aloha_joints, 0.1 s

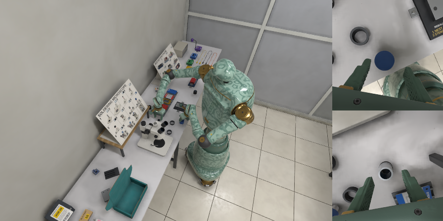R joints 69 47 -82 98 99 -97 -135, 473 -247 69, 1 0 -100, 58 -81 1, 53. L joints 61 1 -92 106 76 -93 -133, 282 -139 81, 4 -35 -93, -100 -10 0, 62. Torso joints 339. Base. Camera 880 819 1443, -27 -61 -75, -92 40 1
[1.072, 0.024, -1.604, 1.858, 1.322, -1.616, -2.324, 0.56, 1.208, 0.819, -1.424, 1.709, 1.721, -1.687, -2.358, 0.48, 0.339, 0.000, 0.000, 0.000]

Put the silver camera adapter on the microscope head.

[1.072, 0.025, -1.604, 1.858, 1.322, -1.616, -2.324, 0.56, 1.200, 0.817, -1.426, 1.712, 1.710, -1.680, -2.354, 0.48, 0.339, 0.000, 0.000, 0.000]
